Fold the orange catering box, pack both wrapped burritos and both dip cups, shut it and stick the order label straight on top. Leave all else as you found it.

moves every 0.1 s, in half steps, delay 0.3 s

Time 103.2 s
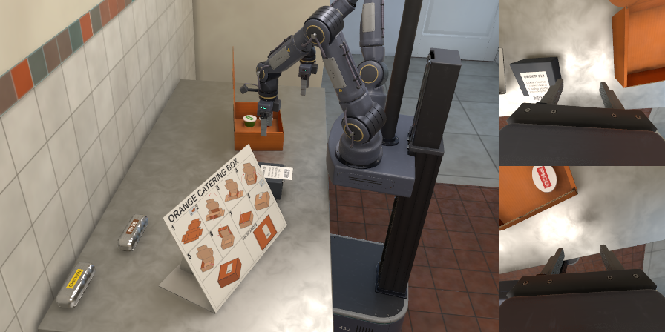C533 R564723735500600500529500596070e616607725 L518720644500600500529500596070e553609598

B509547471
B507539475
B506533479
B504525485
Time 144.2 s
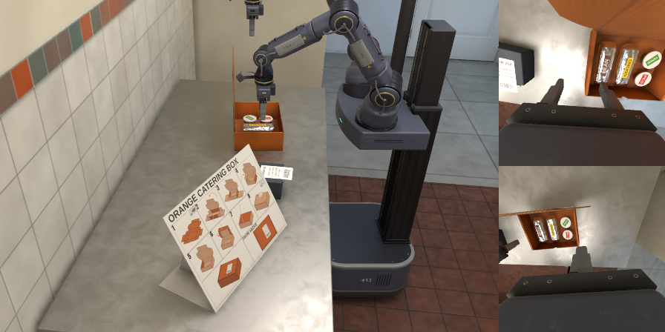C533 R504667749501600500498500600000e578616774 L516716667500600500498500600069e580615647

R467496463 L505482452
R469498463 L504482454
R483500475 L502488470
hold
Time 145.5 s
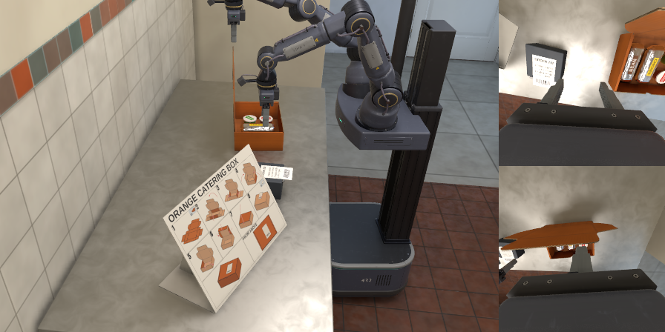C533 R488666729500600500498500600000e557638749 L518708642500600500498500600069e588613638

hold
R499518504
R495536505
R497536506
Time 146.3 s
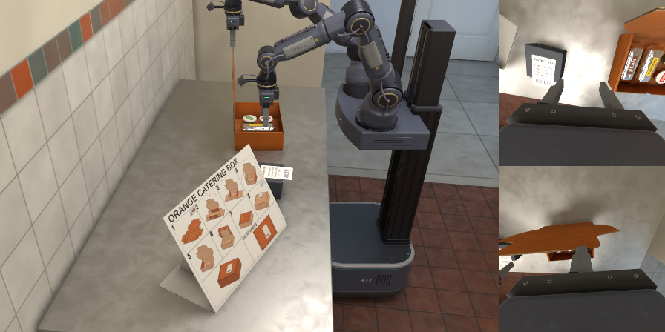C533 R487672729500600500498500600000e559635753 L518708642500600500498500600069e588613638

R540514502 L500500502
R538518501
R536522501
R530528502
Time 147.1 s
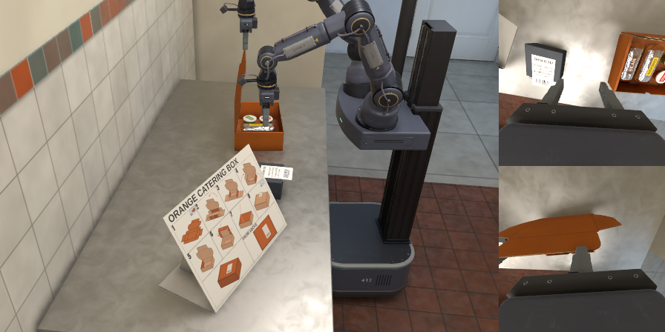C533 R500674729499600500498500600000e571621764 L518708642500600500498500600069e587613638

R520536501
R520538501
R516540500
R510544501
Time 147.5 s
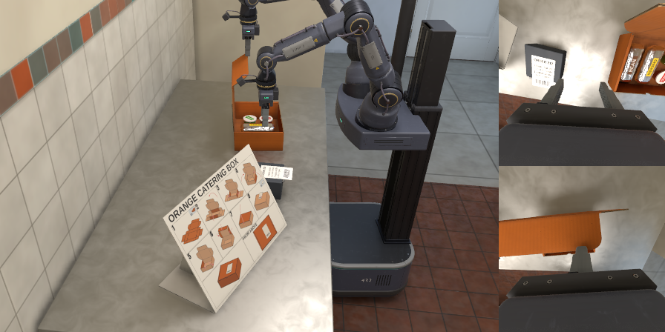C533 R502682729500600500498500600000e572620766 L517708642500600500498500600069e587614638

R506542501
R500542500e487512506
R496542501
R490542501
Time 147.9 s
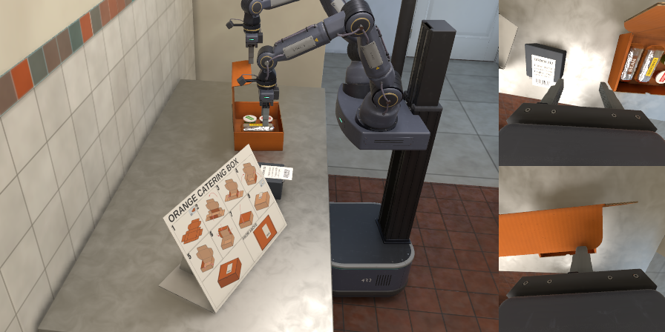C533 R506690730500600500498500600000e573619767 L518708642500600500498500600069e588613638

R486538500
R490526501
hold
hold
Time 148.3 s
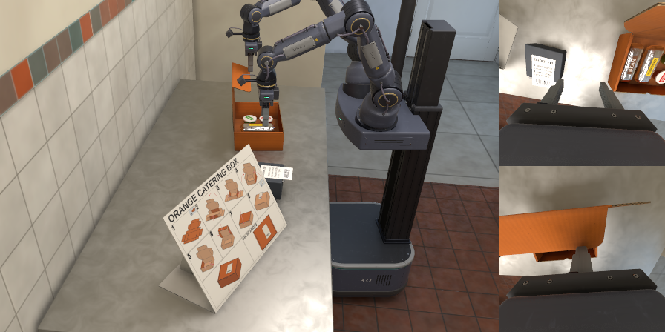C533 R505698730500600500498500600000e571621768 L518708642500600500498500600069e588613638

hold
R525492506 L487496508504500499460
R549484513 L470494514508500497460
R555482524 L464492515510500497460
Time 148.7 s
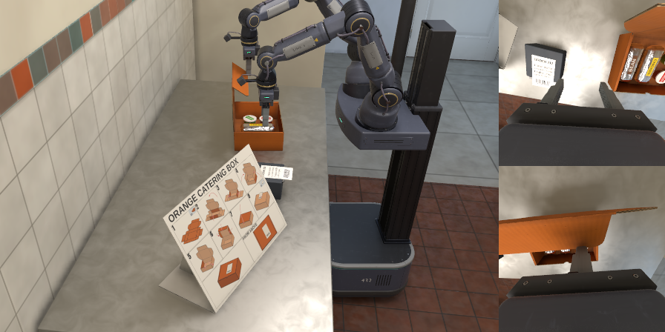C533 R503702729500600500498500600000e569623767 L518708642500600500498500600069e588613638

R552486535 L463492517511500495500
R530494561 L463492517509500495500
R511500584 L463494517508500497500
R499506597 L463494519510500497460
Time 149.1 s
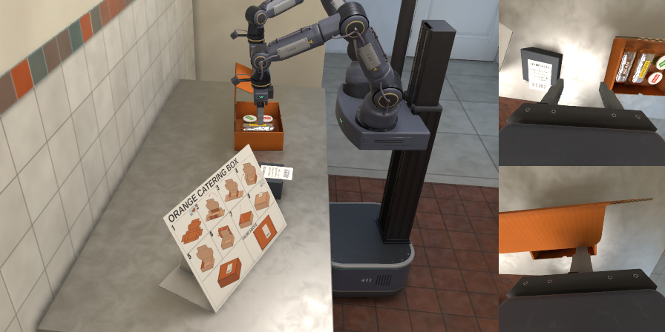C533 R511699732500600500498500600000e575618771 L512707644502600505498495600069e583616638

R495506596 L465492517510500497460
R487508595498500500500 L464492515508500497465
R477510590496500499500 L464494515508500499500
R452512566488500496500 L468496514506500499500
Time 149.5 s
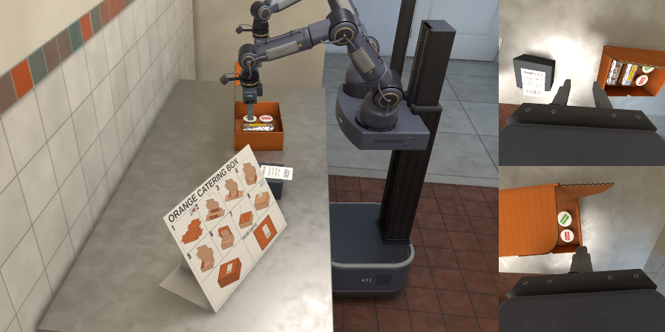C533 R514699748500600500498500600000e582615780 L504706648505599513498487599035e575622639

R430514537481502491500 L474496511
R418514511479502491500 L476498511502500500500
R418512493481500493500 L478500511
R428508484486500496500 L479498509
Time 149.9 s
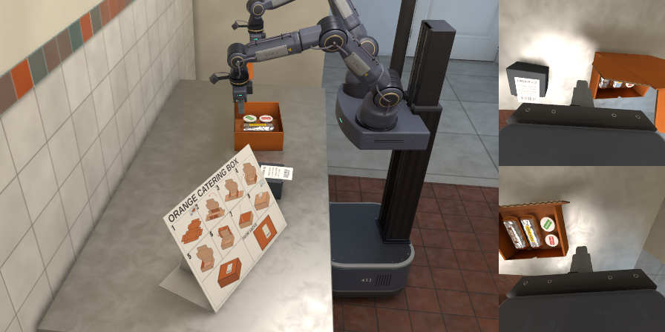C533 R508701766501600495498505600000e580618786 L496705651507598519497482598000e568628640

R444506482 L481498507
R469502488 L489498505
hold
R502496500
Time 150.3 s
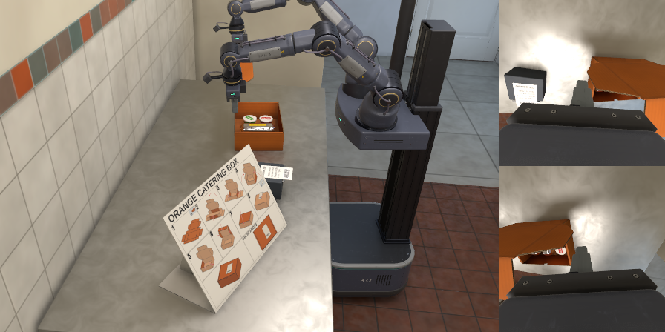C533 R491704766508598482500519598000e564633785 L490705653507598519497481598000e564632641

L502498500
hold
hold
hold
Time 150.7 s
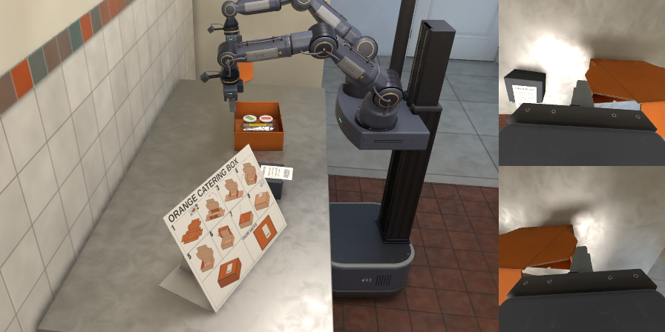C533 R487705765507598481500519598000e560637783 L489705654507598519497481598000e563634642

R502498498
L502498498
hold
R502498500
hold
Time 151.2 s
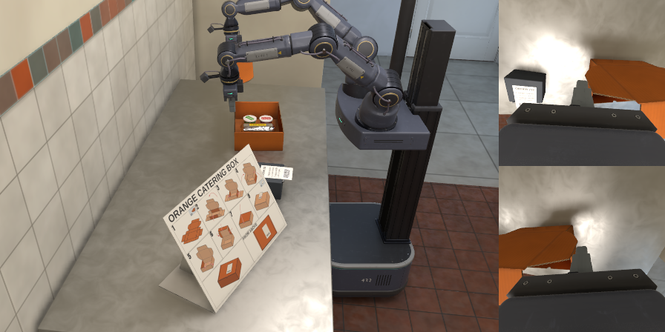C533 R486705764507598481500519598000e560637783 L489705654507598519497481598000e562634642

hold
R505498493 L507498507
R508498485 L508498515500498500500
R509496481 L509496519
R508498485 L508498517
R505498491498500500500 L505498511
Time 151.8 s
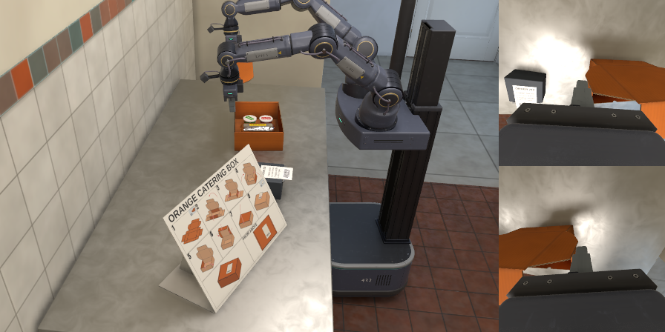C533 R486705764507598481500519598000e560637783 L489705654507598519497481598000e563634642

R505500495 L505498509
R515500494499498496500 L515498510501500496500
R529500492499500492500 L529500510501500492500
R538500489500504488500 L537500513502496486500
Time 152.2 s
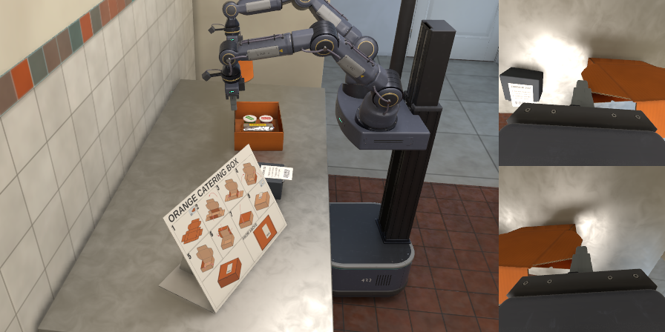C533 R487704761507598481500519598000e561635782 L490704657506598519496481598000e564632643

R542500486500506482500 L540500518502492482500
R543502480501512476500 L543502524501488476500
R542502472502516474500 L542502530500484474500
R539504467502520472500 L537504535498480471500
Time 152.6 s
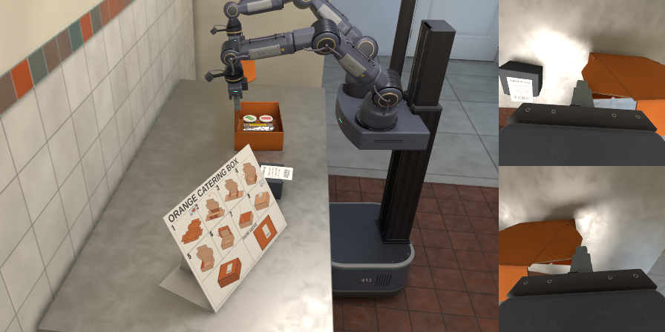C533 R492705761512598482502518598000e562634782 L494705657512598518494483598000e565631643

R535508465504522470500 L533508539496478469500
R528510461508524469500 L527510540494476469500
R522508461510526471500 L521510541492474471500
R517506462512526473500 L515506538489474474500
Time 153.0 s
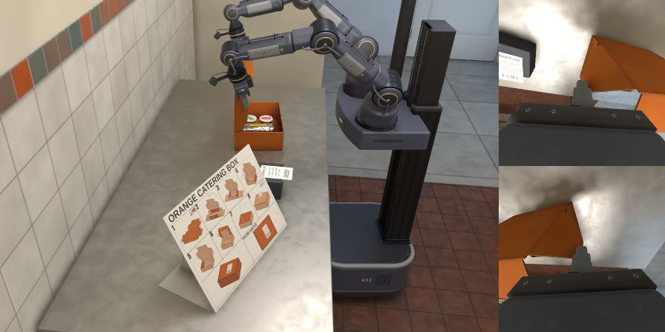C533 R500705757527594482516514598000e561635780 L503705662527594519480486597000e563632646

R515506464511526475500 L513506538489476476500
R513512467510524483500 L512510532490478483500
R516518474509520493500 L515518526491480493500
R524524485505512509500 L524526517495488509500
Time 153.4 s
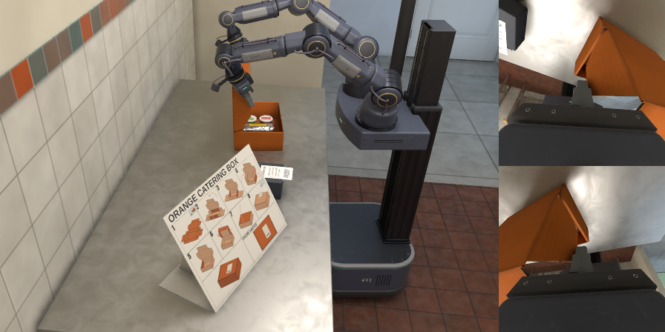C533 R505706750544588483535501594000e556640773 L507706670543588520460499592000e558637652

R534536491503502523500e541446528 L535538513497498522500
R539542495502498529500 L539544507496502526500
R537542495502498529500 L537544507494502525500
R535544497502498527500 L535546507494504525500
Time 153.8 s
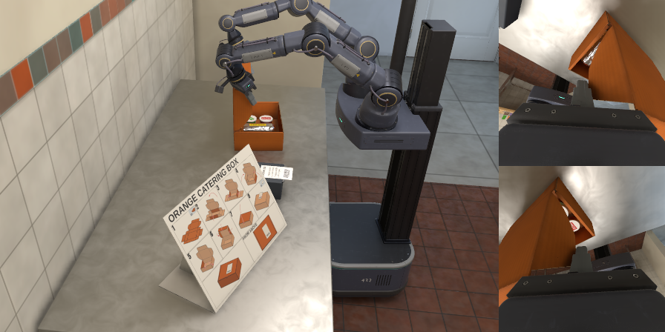C533 R508708745544588480549496587000e557638772 L509708674542588522448504585000e560635653

R535544497502496527500 L533546507494504525500
R533546496505496525500 L531548506495504523500
R529546496505498525500 L529546506495502523500
R525548497504498527500 L525548506495502523500
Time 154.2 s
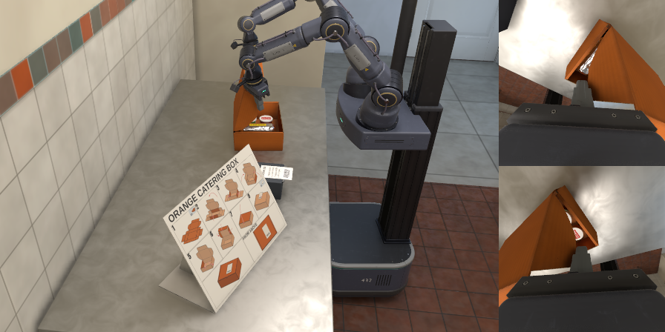C533 R514714745519596479549509587000e570625780 L516714674518596522447491584000e573621649

R523548497504498527500 L522550505494504525500
R519548497504498527500 L518550504494502525500
R518548499507500525500 L520548505491502523500
R527544508516502514500 L527544496482500512500
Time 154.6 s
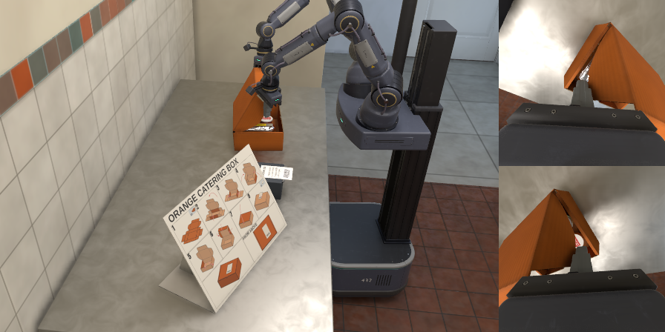C533 R520722745495598479545521587000e579618783 L522722675494598521451479584000e582615646

R536542517526504504500 L536542485473496502500
R533536525531506498500 L534538476468494498500
R528536528533508498500 L530536472466494497500
R527538526531506498500 L526538475470494498500
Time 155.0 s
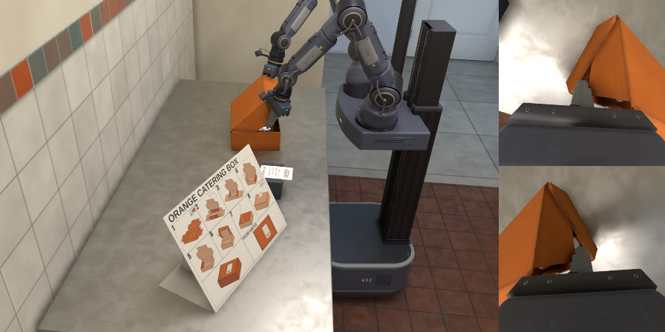C533 R524731745477596484541525588000e582615779 L526731674477596516455475586000e584613649

R526538520522504499500 L525538481476494499500
R516526512514504500500 L518526488486496498500
R507508505506502499500
hold
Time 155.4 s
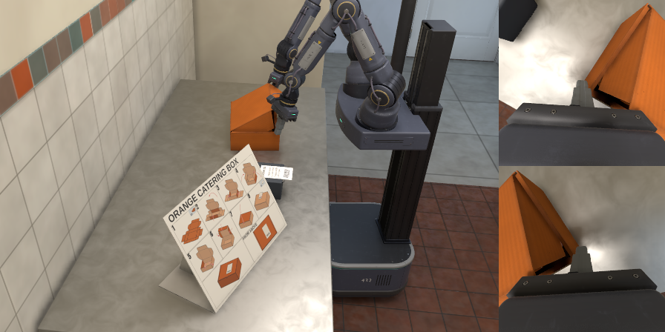C533 R530739751477597505545506589000e580614760 L532739670477597494451494587000e583613668

hold
R499484520 L499482476
R496468540 L498462453
R498460546 L499452447500502500500
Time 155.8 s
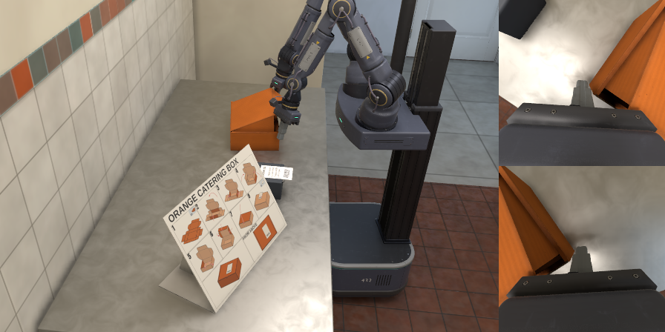C533 R532742752477597511546500589000e579615753 L534742668478597488450499587000e582615675

R496458544 L502448454498506502500
R487450539498496498500 L509436467497514504500e557468439
R480440526499490494500 L516426486497526504500e576466434
R471432508497484490500 L522422501499532506500e585472439
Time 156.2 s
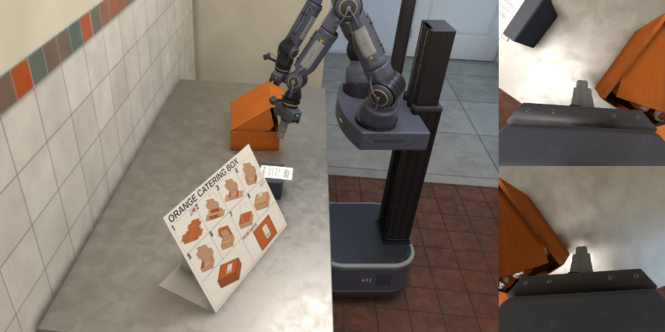C533 R532737759477597511546500589000e583612761 L534736661478597488450499587000e586611667

R463424493496480485500 L525422511499536506500e589478440
R458422486496480485500 L524424515497536506500
R456422484496478485500 L523426523497536506500
R456422484496478485500 L522434547497532506500
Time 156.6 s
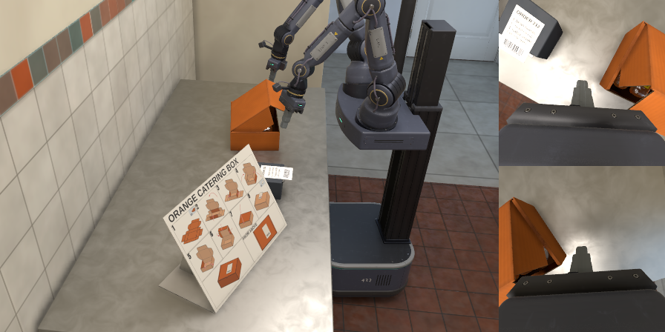C533 R527724764481598509540500592000e589609774 L536721656473596491466499594000e602604653

R460426480496478485500 L516448571499524504500
R462430470496478487500 L509468592500514502500
R466442455495478489500 L502488601
R475462434497478492500 L499494607
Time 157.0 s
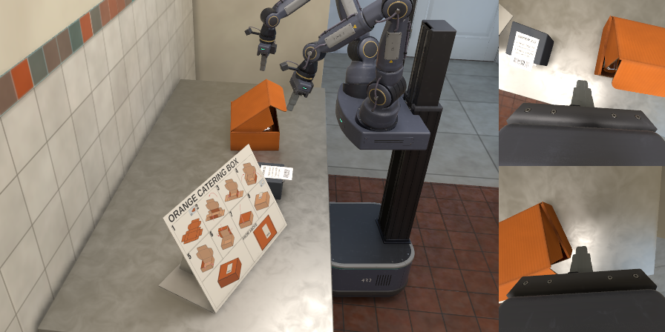C533 R517707761491600503525499597000e589610778 L541705663467594497491500600000e619602641

R484480415499480496500 L501496607
R492494410500484500500 L502496603
R496498415500486500500 L501496597
R497500447500492500500 L502498561
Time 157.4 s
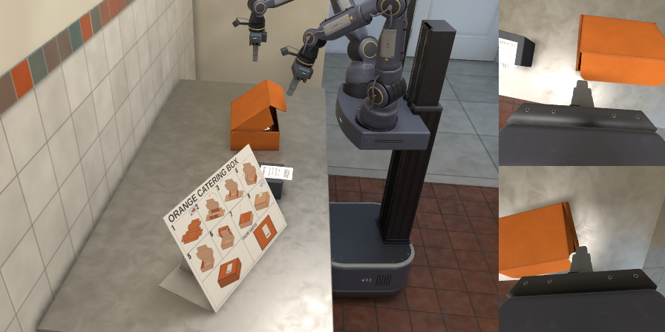C533 R510695751500600499508501600000e582613774 L542701684466594499497500600000e616601648

L501500520
R502498498
hold
hold
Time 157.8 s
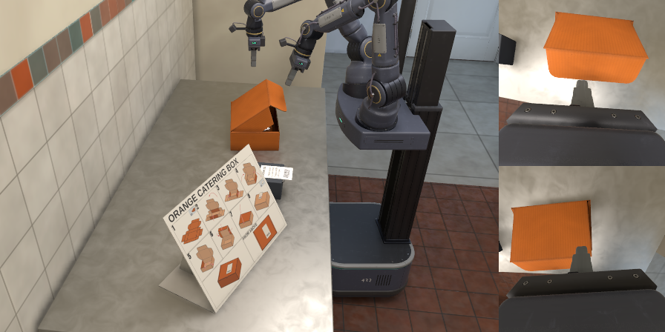C533 R508694735500600500498500600000e577616766 L542700703466594499497500600000e611601661

hold
R518526500 L502522500
R536554501 L502546500500502500500
R542564504 L500556498
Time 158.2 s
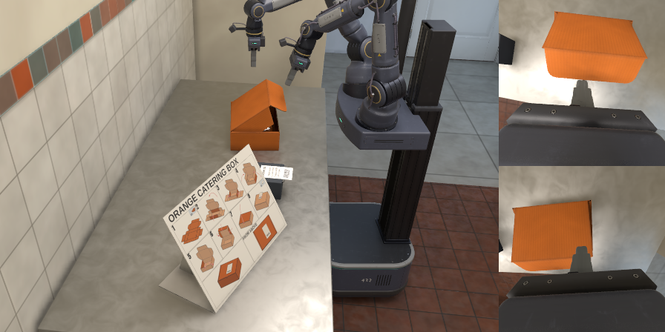C533 R508694735500600499498501600000e577616766 L542700703466594499497500600000e611601661

R542562502 L500554498
R542562502502500500500 L502556500500502502500
R540556502 L500552500
R528540500 L496548499
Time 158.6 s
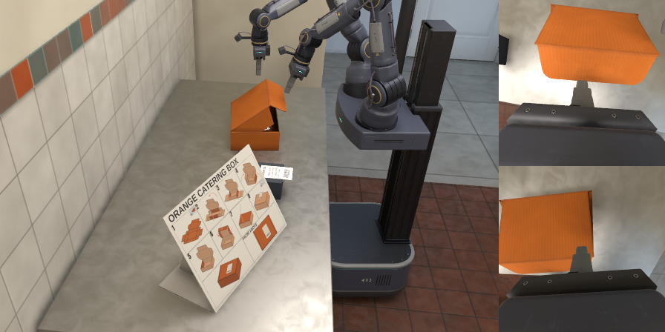C533 R515705735500600499498501600000e579615767 L541710703466594500498500600000e607602665

R516520500 L490542499
R510510499 L488538498
R510510501 L488538500
R512512500 L482540500
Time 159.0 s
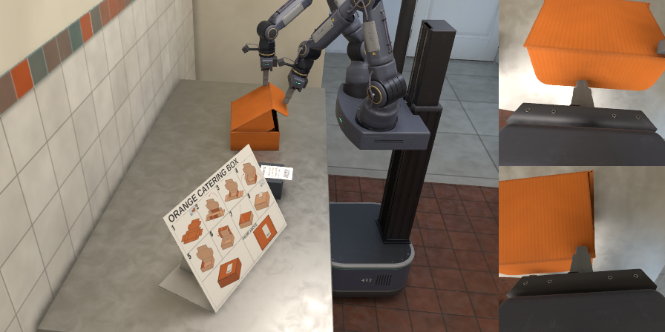C533 R521716735500600500498500600000e579615767 L540721703466594500499500600000e602605674

R512514500 L476540499
R510516499 L478536499
R510518499 L482528500
R512522500 L490514501
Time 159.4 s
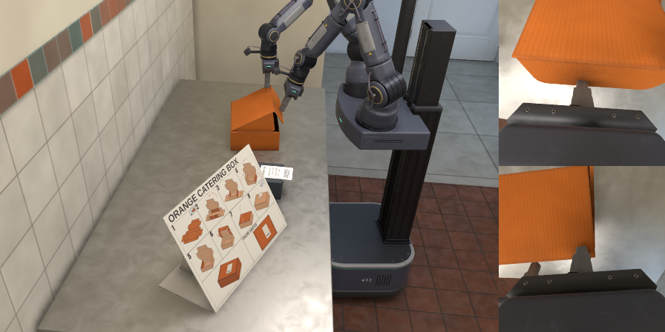C533 R523718735500600500498500600000e579615767 L536730703466594500499500600000e595609681

R514526500
R514526500 L512492500
R512524500 L522484499
R510522499 L528480500
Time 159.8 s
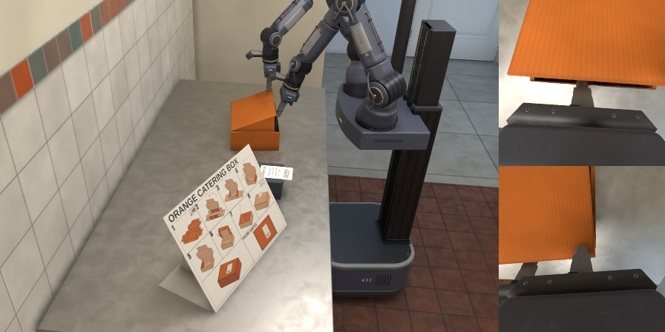C533 R525723735500600500498500600000e578615767 L533735703466594500499500600000e589612685

R510522499 L530480500
R510526499 L531482498
R510532499 L526484500
R508534499 L522484499
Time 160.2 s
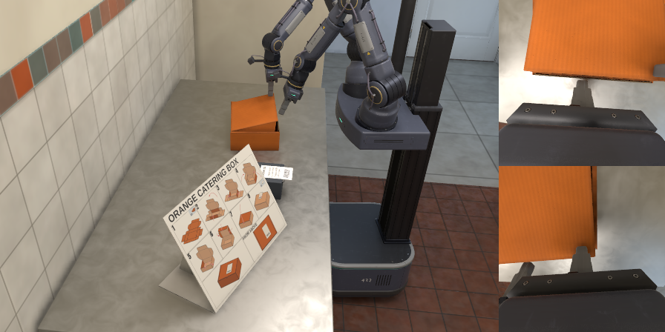C533 R527728735500600500498500600000e577616766 L538732703466594500499500600000e593610684

R506532499 L520484499
R504530501 L522486499
R504526501 L522486499
R502520500 L522484501
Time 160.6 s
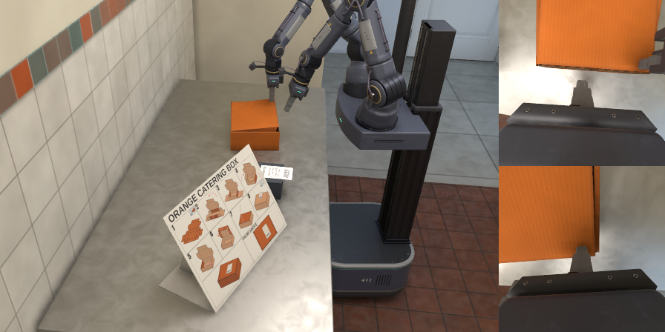C533 R529735735500600500498500600000e574618764 L543729703465594500499500600000e599608682

R502518500 L520486501
L514492500
hold
R502508500500500500500 L500498500
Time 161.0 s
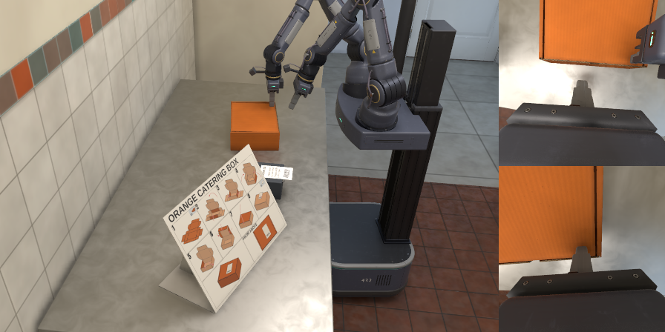C533 R529740735500600500498500600000e571621763 L547726703465594500499500600000e603605680

hold
hold
R502468502 L504502468514492504526
R497432510 L507504436525482506500
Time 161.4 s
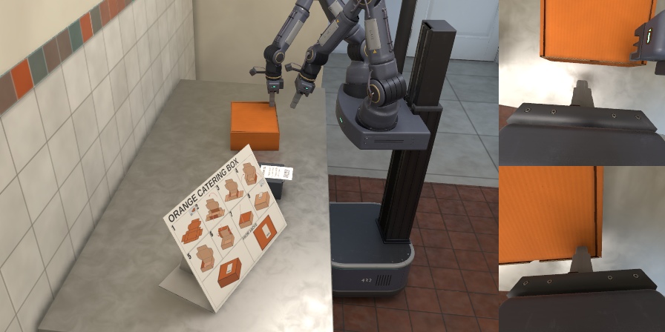C533 R529740735499600500498500600000e571621763 L548725703466594500499500600000e605605679

R480424528 L511502419531480506500
R465442552 L509504420531480506500
R452460568 L507506422529480506500
R449470574 L506504424529480506500
